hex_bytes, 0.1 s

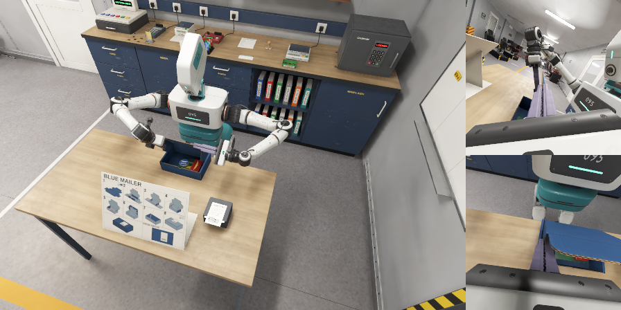R -356 996 941, 16 87 48, 96 -3 -27, 2. L -160 914 872, -95 0 31, 26 -57 78, 2. Base. Camera 1952, 2 75 67, 100 -3 0

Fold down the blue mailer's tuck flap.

7FB7F87F47F07FC7FBE03800800800800800800FFF800800800
